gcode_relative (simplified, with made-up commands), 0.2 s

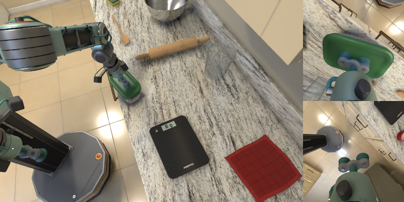R 448 23 314, 5 12 -99, 97 23 8, 40. L 419 430 76, 24 6 -97, -87 46 -19, 0. Camera 793 59 748, -28 43 -86, 89 44 -8

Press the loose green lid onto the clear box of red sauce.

T2 G91 G1 X3.2 Y1.3 Z-3.5 A-1.2 B2.3 C-0.4 S0.0
